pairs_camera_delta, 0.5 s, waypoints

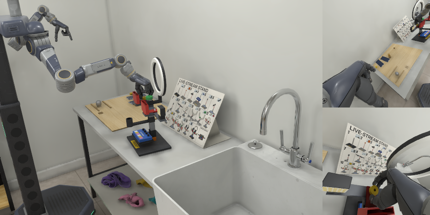R -90 -61 1814, 8 93 35, 99 -5 -10, 26, tips 15 26 124, 23 67 125, 6 67 125, -10 40 66, -21 39 60. L -682 -479 2324, 9 98 19, -99 10 -6, 62, tips 15 5 124, 15 -99 126, 6 -44 74, -10 -40 66, -21 -40 59. Base. Camera 828, -8 -93 -36

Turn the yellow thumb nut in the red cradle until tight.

R: position x=+1 y=+0 z=+0 rotation rx=+3.1 ry=+34.8 rz=+13.5 grip=-18 thumb thumb_x=+1 thumb_y=+12 thumb_z=-3 index index_x=+0 index_y=-5 index_z=-1 middle middle_x=+0 middle_y=-5 middle_z=-1 ring ring_x=+0 ring_y=+0 ring_z=-5 little little_x=+1 little_y=+0 little_z=-5 | L: position x=+0 y=+0 z=+1 rotation rx=-0.1 ry=-0.3 rz=-0.1 grip=-1 thumb thumb_x=+0 thumb_y=-1 thumb_z=+0 index index_x=+0 index_y=+1 index_z=+0 middle middle_x=+0 middle_y=+1 middle_z=-2 ring ring_x=+0 ring_y=+0 ring_z=+0 little little_x=+0 little_y=+0 little_z=+0 | base forward=+0 left=+0 turn_left=+0.0
